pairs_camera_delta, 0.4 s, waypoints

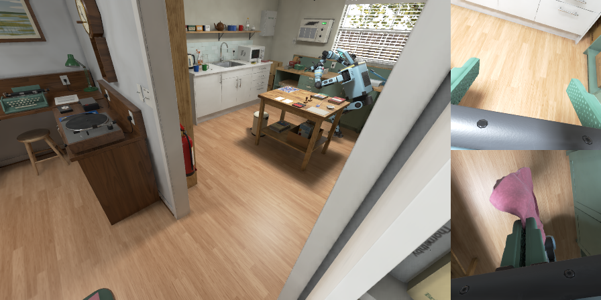R 1538 -1332 3025, 1 75 66, 76 -43 48, 3. L 1289 -1251 2968, -61 12 78, 70 -39 60, 108. Base. Camera 1604, 3 -82 -57

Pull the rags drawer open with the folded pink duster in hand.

R: position x=+1 y=+0 z=+0 rotation rx=+0.0 ry=-0.1 rz=-0.1 grip=-3 | L: position x=+0 y=+0 z=+0 | base forward=+90 left=-5 turn_left=+0.5
